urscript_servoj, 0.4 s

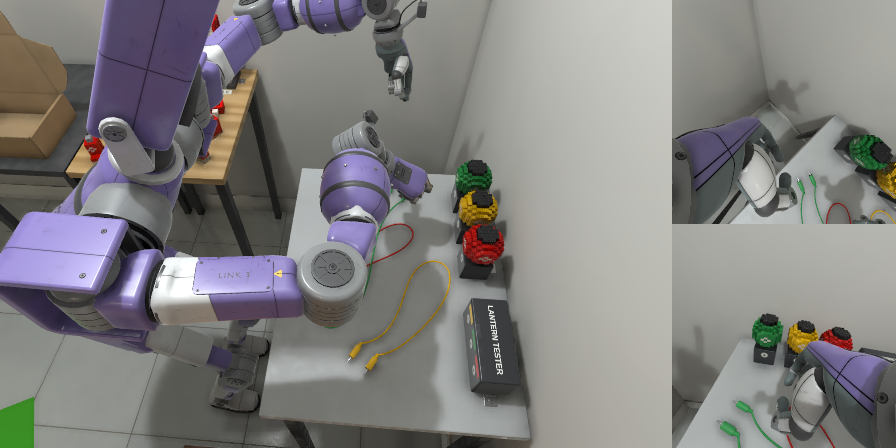R joints 118 -1 -92 90 -132 81 -64, 522 190 107, 2 36 -93, 97 -23 -7, 9, tips 18 30 106, 18 64 108, 6 44 74, -10 40 66. L joints 114 78 -67 94 -85 88 -84, 510 371 201, 8 -73 -68, -31 -67 68, 9, tips 18 -30 106, 18 -64 108, 6 -43 74, -10 -40 66. Torso joints 344. Base. Camera 430 -422 823, -6 58 -81, 100 8 -2
servoj([2.0589, -0.0176, -1.6074, 1.5733, -2.3010, 1.4087, -1.1094]) # right
rq_move(231) # right
set_thumb([0.018, 0.030, 0.106]) # right
set_index([0.018, 0.064, 0.108]) # right
set_middle([0.006, 0.044, 0.074]) # right
set_ring([-0.010, 0.040, 0.066]) # right
servoj([1.9910, 1.3630, -1.1695, 1.6438, -1.4754, 1.5395, -1.4628]) # left
rq_move(231) # left
set_thumb([0.018, -0.030, 0.106]) # left
set_index([0.018, -0.064, 0.108]) # left
set_middle([0.006, -0.043, 0.074]) # left
set_ring([-0.010, -0.040, 0.066]) # left
set_torso([0.344])
set_base([0.000, 0.000, 0.0000])

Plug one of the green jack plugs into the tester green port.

servoj([1.9803, -0.1852, -1.6499, 1.3277, -2.4049, 1.2676, -1.2442]) # right
rq_move(232) # right
set_thumb([0.018, 0.031, 0.106]) # right
set_index([0.017, 0.064, 0.108]) # right
set_middle([0.006, 0.044, 0.075]) # right
set_ring([-0.010, 0.040, 0.065]) # right
servoj([1.9948, 1.3620, -1.1675, 1.6443, -1.4750, 1.5436, -1.4607]) # left
rq_move(230) # left
set_thumb([0.018, -0.029, 0.107]) # left
set_index([0.018, -0.064, 0.107]) # left
set_ring([-0.010, -0.040, 0.067]) # left
set_torso([0.342])
set_base([0.000, 0.000, -0.0001])
